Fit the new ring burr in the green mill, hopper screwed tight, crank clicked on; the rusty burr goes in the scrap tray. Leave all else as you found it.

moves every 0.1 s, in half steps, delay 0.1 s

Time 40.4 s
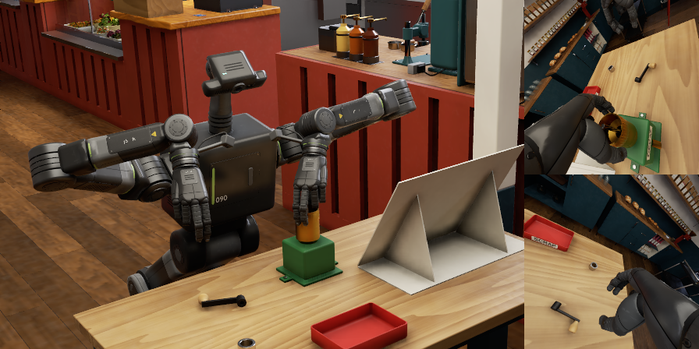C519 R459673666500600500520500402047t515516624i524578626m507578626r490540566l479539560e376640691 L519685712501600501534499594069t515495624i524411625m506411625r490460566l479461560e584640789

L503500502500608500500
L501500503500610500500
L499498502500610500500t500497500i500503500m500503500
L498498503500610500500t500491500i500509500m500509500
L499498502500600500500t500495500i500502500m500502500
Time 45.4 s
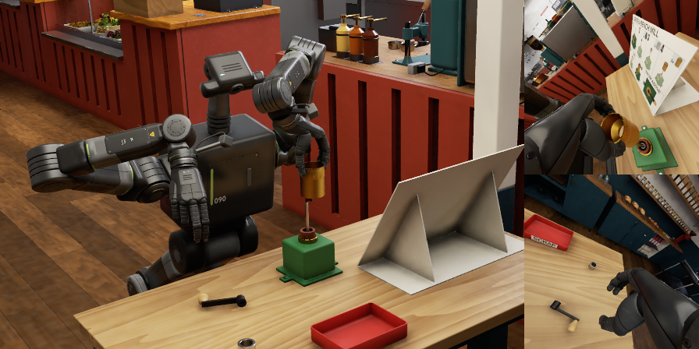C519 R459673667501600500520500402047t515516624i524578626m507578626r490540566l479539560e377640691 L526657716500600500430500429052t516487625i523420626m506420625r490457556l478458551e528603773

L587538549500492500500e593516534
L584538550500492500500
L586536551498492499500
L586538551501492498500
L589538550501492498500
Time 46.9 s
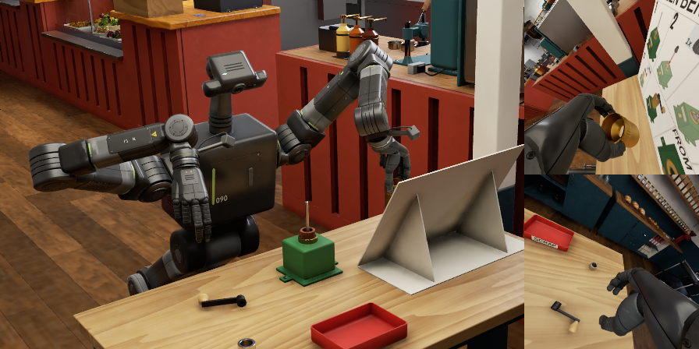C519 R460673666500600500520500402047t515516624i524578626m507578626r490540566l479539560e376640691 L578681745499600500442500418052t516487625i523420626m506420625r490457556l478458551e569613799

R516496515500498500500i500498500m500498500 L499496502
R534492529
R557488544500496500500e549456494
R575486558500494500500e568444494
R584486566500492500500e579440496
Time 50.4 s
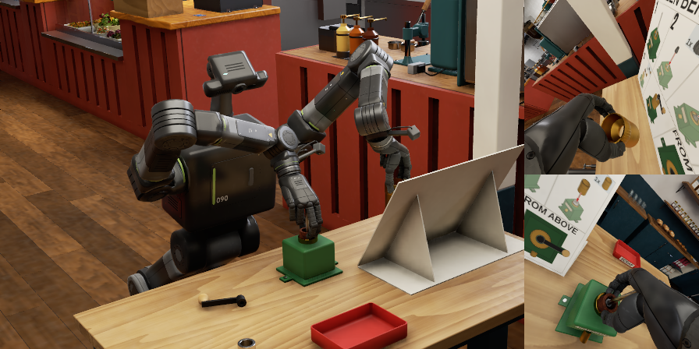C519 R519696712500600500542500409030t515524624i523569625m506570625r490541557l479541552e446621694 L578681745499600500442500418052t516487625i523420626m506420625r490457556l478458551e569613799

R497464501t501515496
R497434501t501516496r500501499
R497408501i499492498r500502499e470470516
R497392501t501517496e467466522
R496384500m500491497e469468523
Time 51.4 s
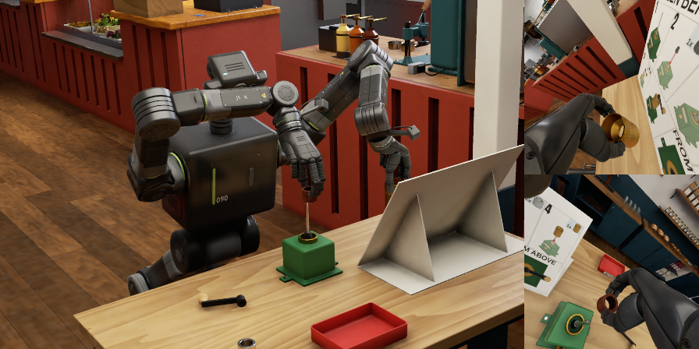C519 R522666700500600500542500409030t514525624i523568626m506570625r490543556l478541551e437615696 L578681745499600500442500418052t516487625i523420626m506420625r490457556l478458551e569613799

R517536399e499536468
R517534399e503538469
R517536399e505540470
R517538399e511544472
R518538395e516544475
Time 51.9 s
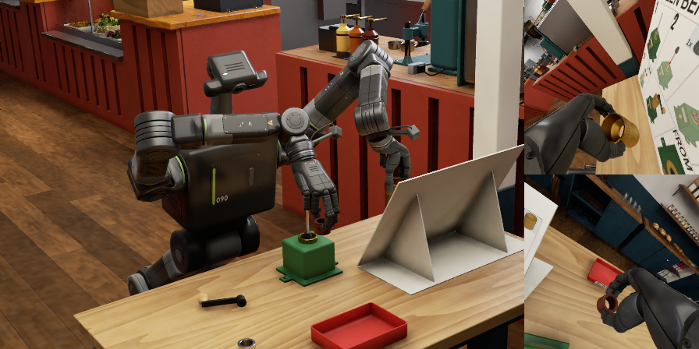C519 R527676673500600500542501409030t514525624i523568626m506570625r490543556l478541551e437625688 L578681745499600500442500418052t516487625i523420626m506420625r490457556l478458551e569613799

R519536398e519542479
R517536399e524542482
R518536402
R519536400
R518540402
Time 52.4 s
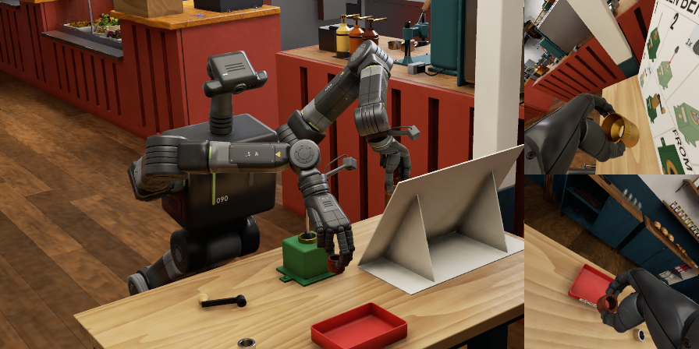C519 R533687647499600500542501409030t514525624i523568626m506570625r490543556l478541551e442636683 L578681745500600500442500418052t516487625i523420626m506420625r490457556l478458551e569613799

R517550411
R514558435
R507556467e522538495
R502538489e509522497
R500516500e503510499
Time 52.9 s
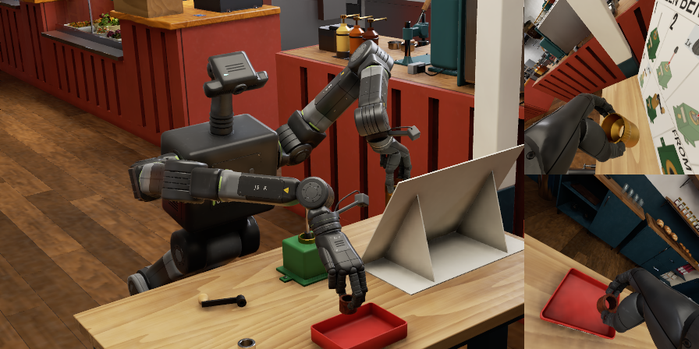C519 R536701629500600500542500409030t514525624i523568626m506570625r490543556l478541551e451649680 L578681744499600500442500418052t516487625i523420626m506420625r490457556l478458551e569613799

Re504504500
hold
hold
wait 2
R498496503
hold
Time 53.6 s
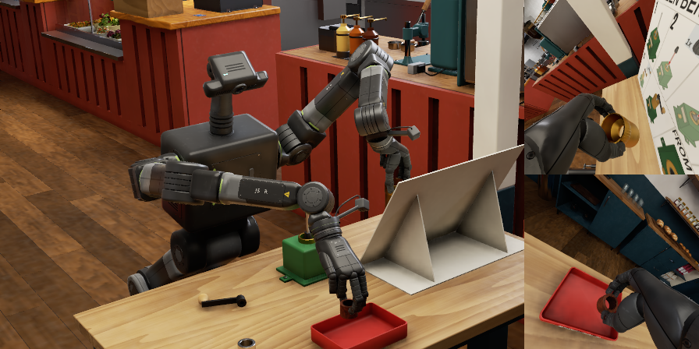C519 R536702629500600500542500409030t514525624i523568626m506570625r490543556l478541551e451650680 L578681745499600500442500418052t516487625i523420626m506420625r490457556l478458551e569613799

hold
hold
R497514501
R499534502
R499552502
R497552501
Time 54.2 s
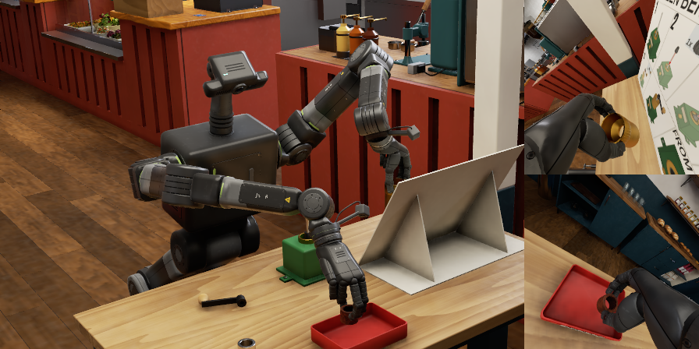C519 R537707630500600500542500409030t514525624i523568626m506570625r490543556l478541551e451652680 L578681745499600500442500418052t516487625i523420626m506420625r490457556l478458551e569613799

R496544502e504516498
R496528502t502512497i499493498m500494498
R498512503t500504499i500498499m500498499
R497506501t500499500i500501500m500501500
Rt500499500i500502500
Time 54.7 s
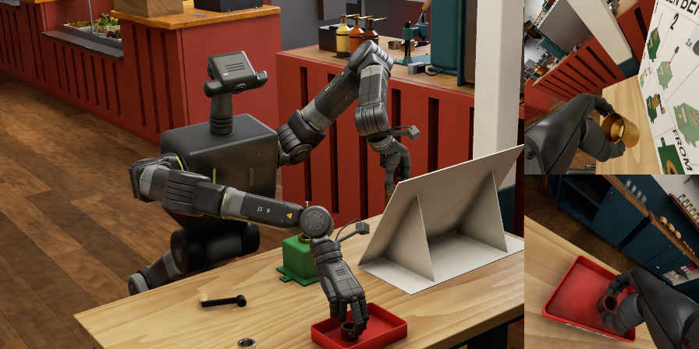C519 R536716630500600500542500409031t514523624i524569625m506570625r490543556l478541551e451655679 L578681745499600500442500418052t516487625i523420626m506420625r490457556l478458551e569613799

Rt500499500i500502500m500502500
Rt500498500i500502500m500503500
Rt500495500i500506500m500505500r500499501l500499501
Rt500493500i500507500m500506500r500499502l501498503
Rt501495500m500504500r500498506l501498505
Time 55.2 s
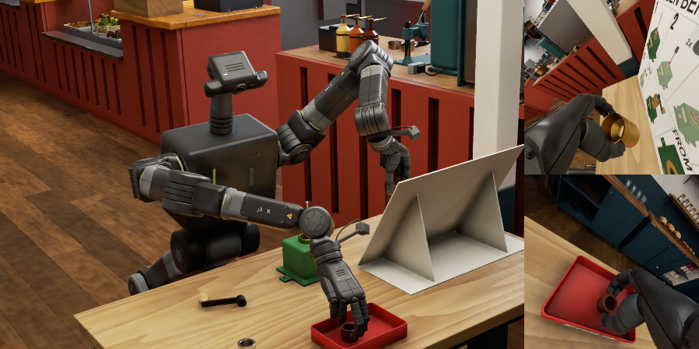C519 R536716629500600500542500409041t514519624i524574626m506576625r490543556l478541552e451656679 L578681745499600500442500418052t516487625i523420626m506420625r490457556l478458551e569613799

Rr500499504
R498490503500498500500r500497504
R498470503500494500500r500498503l500500502
R494446501500486500500r500499503
R488420500501478498500l500500502
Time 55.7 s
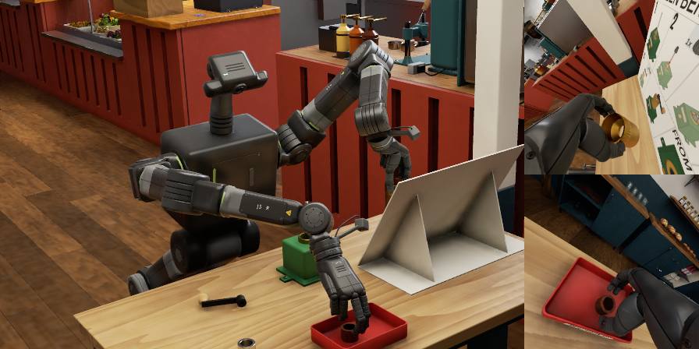C519 R537712630500600500545500411048t515515624i524578625m506578625r490539563l479539557e451655679 L578681745499600500442500418052t516487625i523420626m506420625r490457556l478458551e569613799

R472412496501474498500r500500502l500500502
R440426490500472500500r500501502e429472488
R412456486500470500500e408482481
R397478483500470500500
R392494483500470500500
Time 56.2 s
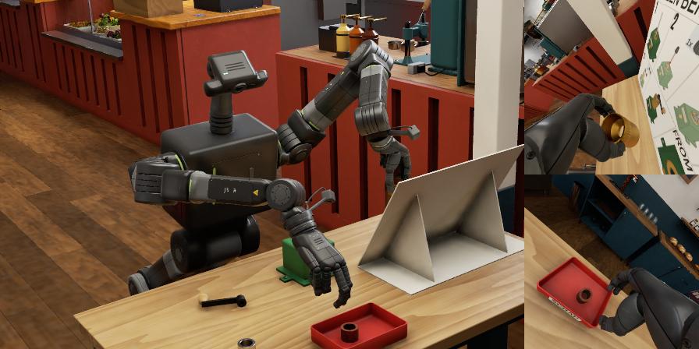C519 R523696627500600500565500424048t515515624i524578625m506578625r490540566l478539559e436648676 L578681745499600500442500418052t516487625i523420626m506420625r490457556l478458551e569613799

R392498483500470500500
R390500482502470501500
R392500483502472501500e410522503
R397508483502472501500e419526507
R409528486500470500500e431532508
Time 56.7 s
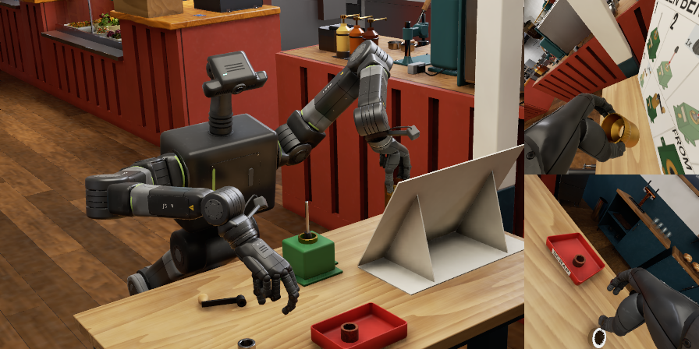C519 R496696622500600500582500443048t515515624i524578625m506578625r490540566l478539559e409653674 L578681745499600500442500418052t516487625i523420626m506420625r490457556l478458551e569613799

R428546489500472500500
R460554496502480501500
R486542500500486500500
R499522502
hold
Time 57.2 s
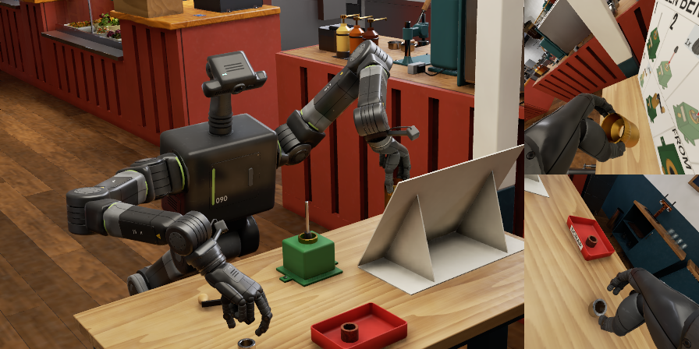C519 R483707620500600500592500460048t515515624i524578625m506578625r490540566l478539559e398661675 L578681744500600500442500418052t516487625i523420626m506420625r490457556l478458551e569613799

hold
hold
hold
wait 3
R500518504
R497540505t500503500i500497500m500497500
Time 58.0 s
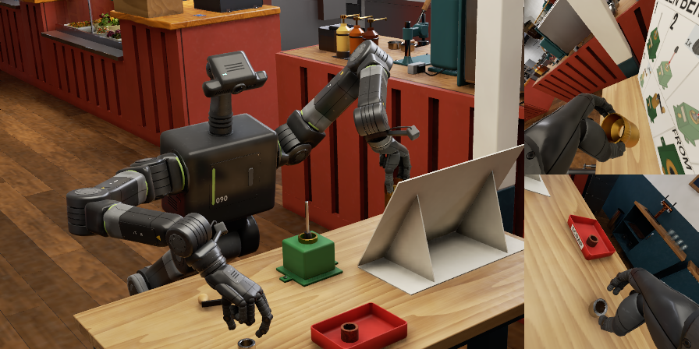C519 R483708620500600500592499460048t515515624i524578625m506578625r490540566l478539559e398662674 L578681744500600500442500418052t516487625i523420626m506420625r490457556l478458551e569613799

R495550504502500501500t500508500i500491500m500491500
R497538501t500512500i500488500m500488500
R499520502t500505500i500496500m500496500
Rt500504499i500499499m500499499r500500499
Rt501510498i499497499m500497498r500500497l501501498
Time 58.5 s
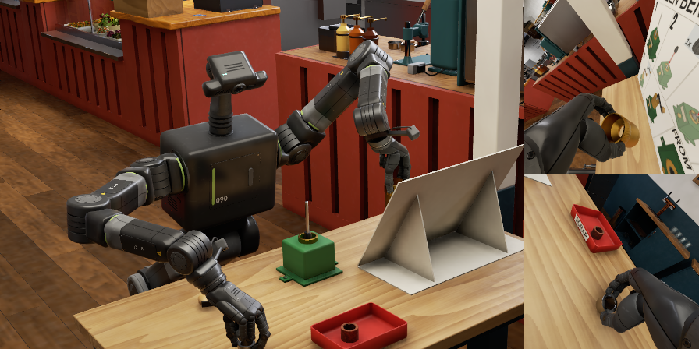C519 R483717620500600501592500460033t515522625i524570626m506570626r490540566l478539559e398666674 L578681744500600500442500418052t516487625i523420626m506420625r490457556l478458551e569613799

Rt501516496i499493498m500493497
R501494503r500500497l501500497
R501476503500496500500t501515496i499491498m500491498r500500497l500500498
R501452503498490499500r500500497l500500498
R501422506498486499500r500500497l500500498e510472499
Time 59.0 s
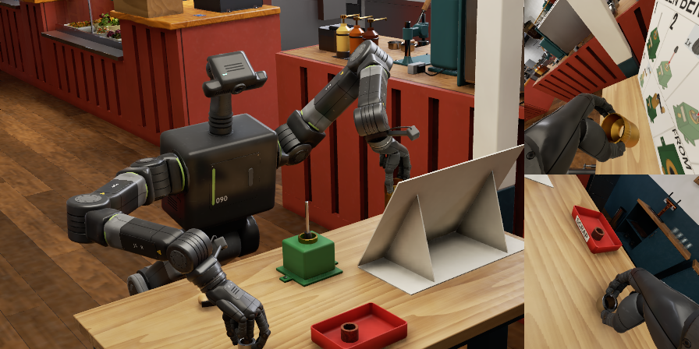C519 R483715620500600501592500462030t515525624i524569625m506570625r490540562l479540556e398665674 L578681744500600500442500418052t516487625i523420626m506420625r490457556l478458551e569613799

R504402512500482500500t501516496r500500497l500501498e513464501
R513396532500480500500e513462501
R521404552500478500500r500501498l500501498e509464504
R529426573500478500500
R534444587500478500500
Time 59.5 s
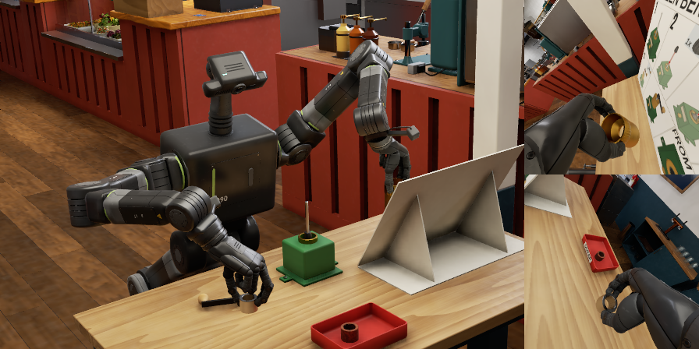C519 R485692627500600500597500478030t515524624i524569625m507569625r491541558l478541553e399657675 L578681744500600500442500418052t516487625i523420626m506420625r490457556l478458551e569613799

R538458596500478500500r499501499l500501498
R540462597500480500500
R540462600500480500500e512480500
R539464599502478501500r500501499e517474504
R537464598502478501500
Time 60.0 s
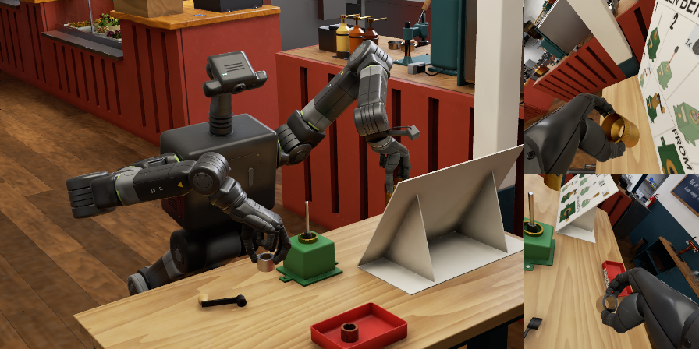C519 R495682652500600500600500496030t515524624i524569625m507569625r490542557l478542551e400652676 L578681744500600500442500418052t516487625i523420626m506420625r490457556l478458551e569613799

R539466599500478500500
R540464600501478498500
R539464599501478498500
R537464598500480500500e537474502
R539464599500480500500e540470504
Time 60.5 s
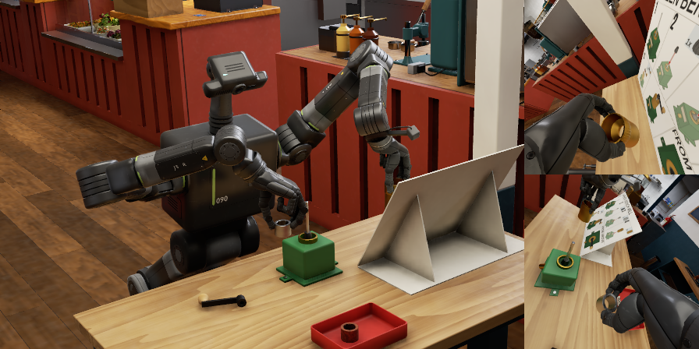C519 R505674677500600500599500516030t515524624i524569625m507569625r490542556l478542550e406647676 L578681745500600500442500418052t516487625i523420626m506420625r490457556l478458551e569613799

R539464599500478500500e543468507
R539464599500478500500e551472507
R539464599502478501500e556470510
R538470596503480499500e555472511
R531502582501480498500
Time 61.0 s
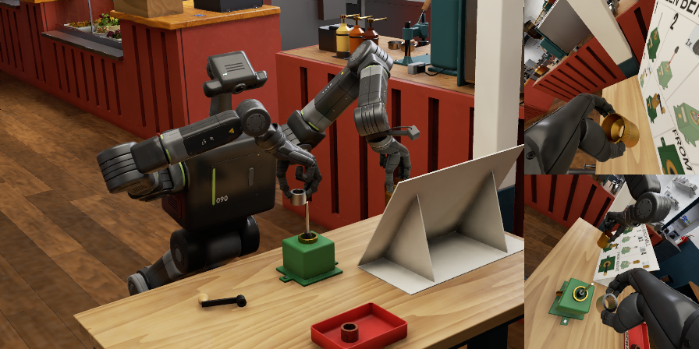C519 R515665702499600500594501535030t515524624i524569625m507569625r490542556l478542550e419639678 L578681745499600500442500418052t516487625i523420626m506420625r490457556l478458551e569613799

R523538565501478498500
R510572533500478500500
R502588511500480500500
R497588501501482498500e503550481
R497574501501484498500e500542486
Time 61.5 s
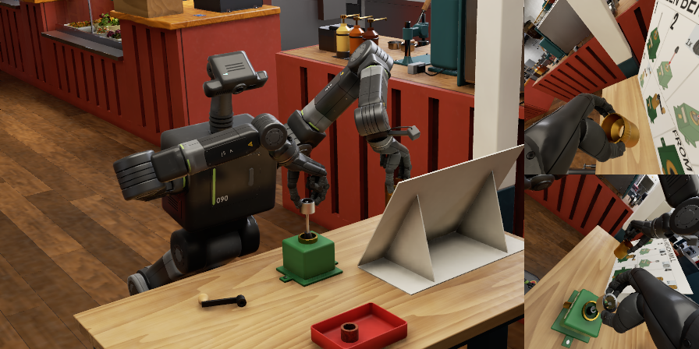C519 R520680712500600500586500551030t515524624i524569625m507569625r490542556l478542550e427643676 L578681745499600500442500418052t516487625i523420626m506420625r490457556l478458551e569613799

R497552501500490500500
R496534502
R496518502
hold
hold
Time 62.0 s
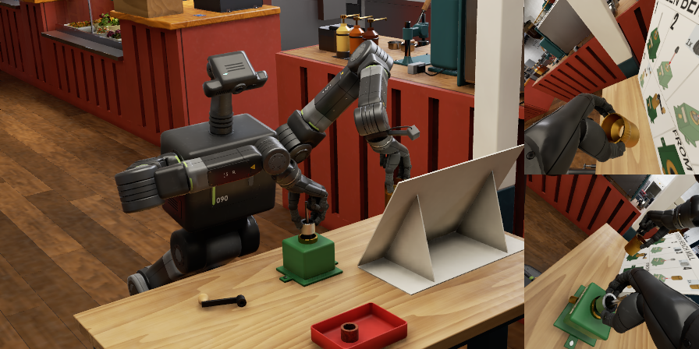C519 R519691712500600500583500556030t515524624i524569625m507569625r490542556l478542550e427650674 L578681745499600500442500418052t516487625i523420626m506420625r490457556l478458551e569613799

hold
R499496502
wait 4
Rt502516496m499492497r500501500
hold
R496498500
hold
hold
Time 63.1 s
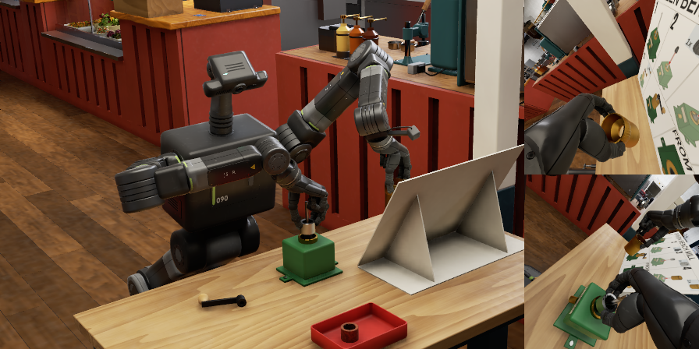C519 R519690712500600500583500556030t516524624i524569625m506569625r490543556l478542550e427650674 L578681745499600500442500418052t516487625i523420626m506420625r490457556l478458551e569613799

hold
R497500501
R498504499
R497510501
R497512501
R497516501 Lt501482498m501510497
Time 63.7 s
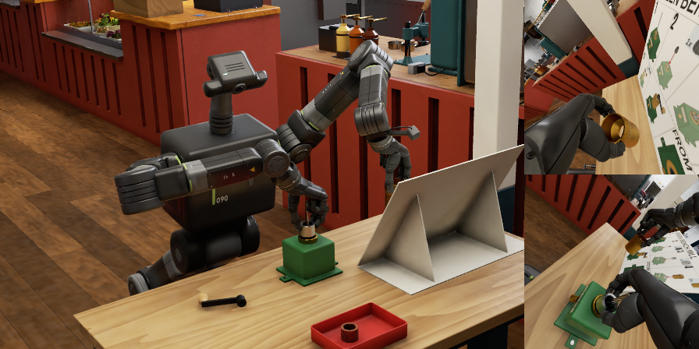C519 R519692712500600500583500556030t516524624i524569625m506569625r490543556l478542550e427651674 L578681745499600500442500418052t516487625i523420626m506420625r490457556l478458551e569613799

R497516501t501512497i499494499m500494498
R496514502t501504500i500498500m500498500
Rt501499500i500501500m501500500
R495506504t501498500i500501500m500501500
Rt501498500i500502500m500501499
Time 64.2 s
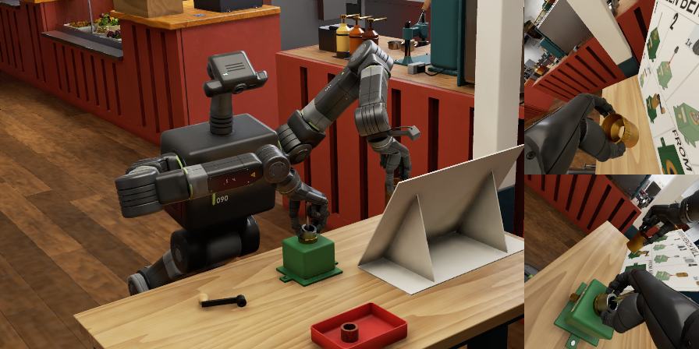C519 R519695712500600500583500556033t515523624i524570625m506571626r490543556l478542550e427652673 L578681745499600500442500418052t516487625i523421626m506421625r490457556l478458551e569613799

Rt501498500i500503500m500501499
Rt500495500i500505500m500505500r500499501l500499501
Rr500500503l501497503
Ri500503500r500499504l500499504
R497490501500504500500m501501500l500499503
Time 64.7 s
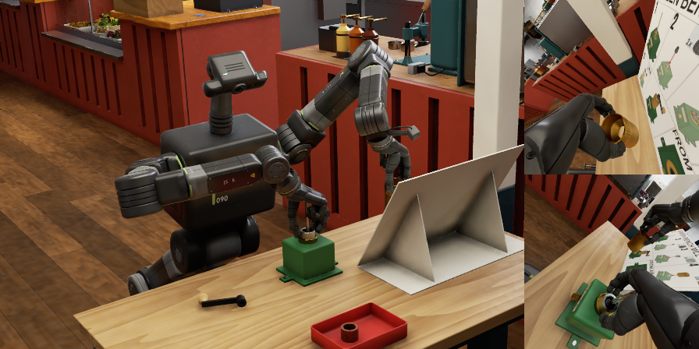C519 R519696712500600500583500556043t515518624i524575625m506576625r490543558l478540553e427653673 L578681745499600500442500418052t516487625i523421626m506421625r490457556l478458551e569613799

R497470501500514500500i500501500r500497504l500499505
R497450501502524501500r500498504e491458511
R499434502503532499500l501500504e489446517
R499428502503536499500r500500502e487442520 L493492500
R497424501502538501500r500500502 L483480494498502499500t502481497m500508498
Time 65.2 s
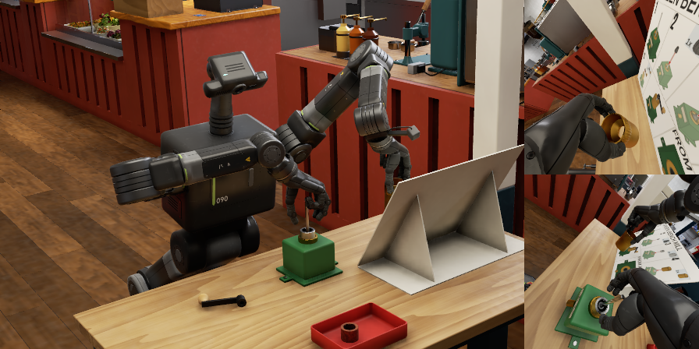C519 R519685712500600502592500540044t515517624i524576625m507576625r490540564l479539559e425646675 L578681745499600500442500418052t516487625i523421626m506421625r490457556l478458551e569613799

R496426500503538502500r500500502 L466468483498504499500
R493424496503540499500 L440460468500506500500
R482436488503540499500t500504500i500496500m500495500 L420458458501508498500
R462466473503538499500t500505500i500495500 L411458454500510500500e446474451
R448494462503538499500i500495500m500495500 L407456452500510500500e441476452
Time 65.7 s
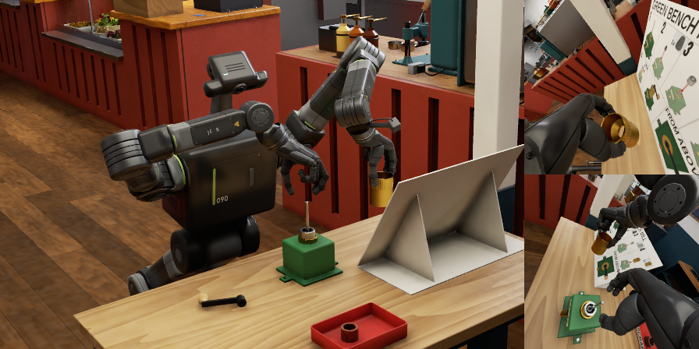C519 R517668710500600505600500506040t515519624i524574625m507574625r490540566l479539560e420633681 L565673738500600500439500421052t517487625i523420626m506421625r490457556l478458551e563610793

R442514458503538499500t499504500i500495500m500495500 L407456452500510500500e439480451
R443524459502538501500i500495500m500495500 L412458452500508500500e441486452
R445526460502538501500t500503500 L413456453499508502500t500481497m501509498
R447526461503538499500t500504500e443508511 L414458456499510502500
R447526461503538499500i500498499m500498499 L412458455500510500500e416488457
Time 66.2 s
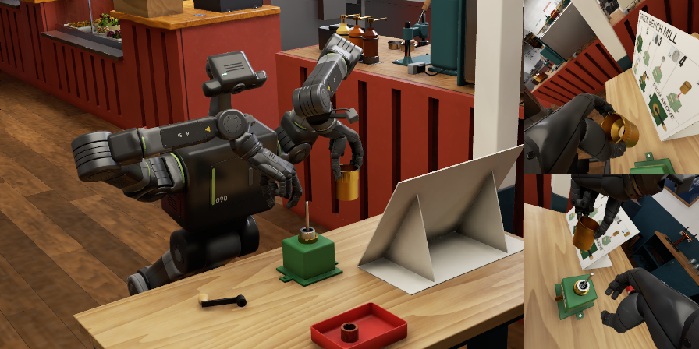C519 R503673699502600507596500473028t515524624i524567625m506567625r490540566l479539560e404633683 L542663725500600500432500426052t516487625i523420626m506421625r490457556l478458551e547605781

R444524461503538499500t500500501i500500501m499500500 L411460454500508500500e391484463
R444524461503538499500t500501500i500501500m500501500 L411464454500506500500e378486468
R445526460501538498500 L422486459e397500467
R447526461500538500500 L450532475497494501500e463518462
R448526462502538501500 L479574489499484502500e528534456
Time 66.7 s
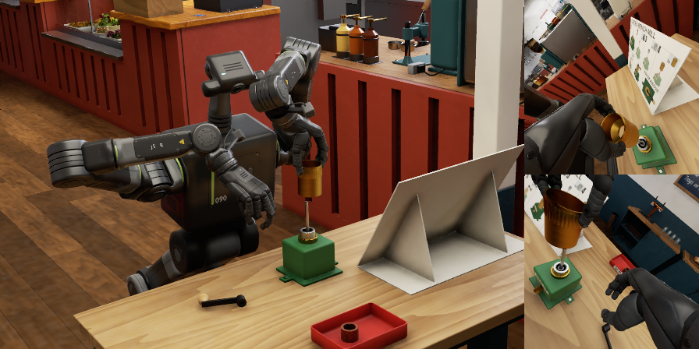C519 R489680688507599508581499442025t515527624i524567625m506567625r490540566l479539560e389637685 L520656713501600501429501430052t516487625i523420626m507421625r490457556l478458551e521602771

R451524461503538499500 L498592499499480502500e561544454
R450526463501538498500 L503582502499480502500e563546458
R447534464501540498500 L501564503500482500500e548542467
R450538467501538498500 L498538503500486500500e524526477
R456548472501538498500 L498518503e509512489
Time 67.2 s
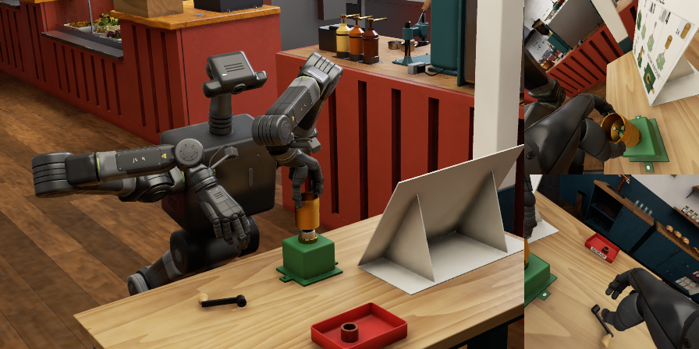C519 R476688678511599507557500418025t515527624i524567625m506567625r490540566l479539560e378644688 L519676711500600500441500419052t516487625i523420626m507421625r490457556l478458551e532612761

R465556477500538500500
R476562485500538500500 L502498504
R485564490501536498500
R492558497499532497500
R496544500499526497500
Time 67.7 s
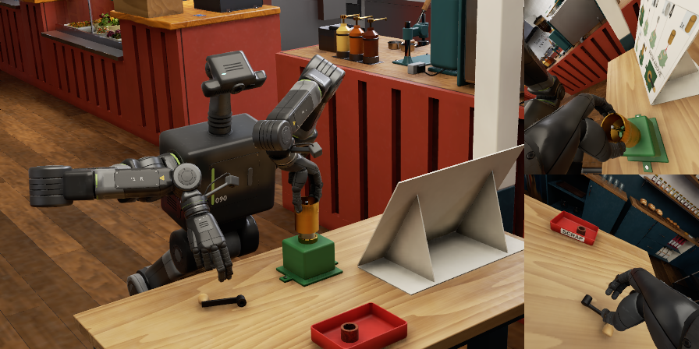C519 R469704672514599505527501404025t515527624i524567625m506567625r490540566l479539560e376650687 L519678712500600500442500418052t516487625i523420626m507421625r490457556l478458551e534614760

R498522503
hold
hold
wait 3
R503496502 L504498505
R505496503
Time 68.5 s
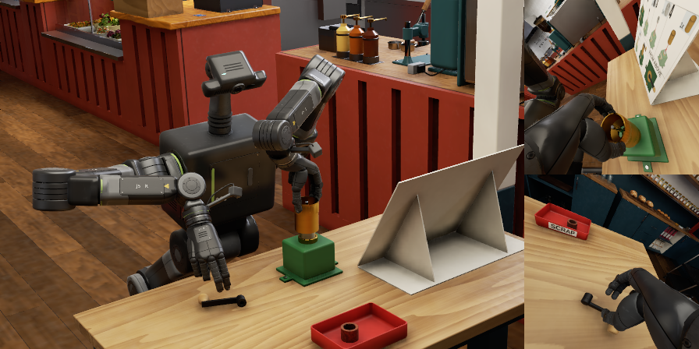C519 R468708672515599503519500402025t515527624i524567625m506567625r490540566l479539560e378651686 L519678712500600500442500418052t516487625i523420626m507421625r490457556l478458551e534614760

hold
hold
Lt499481497
L501496503
hold
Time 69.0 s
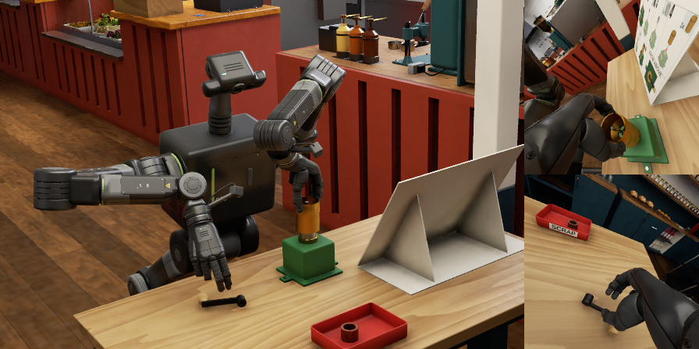C519 R469708672515599503519500402025t515527624i524567625m506567625r490540566l479539560e378651685 L520678712500600500442500418052t516487625i523420626m507420625r490457556l478458551e534614760

hold
hold
L502504504t502479497i499510499
L502512504t502477496i499511498m500511497
L502518504
L501518503e492502497
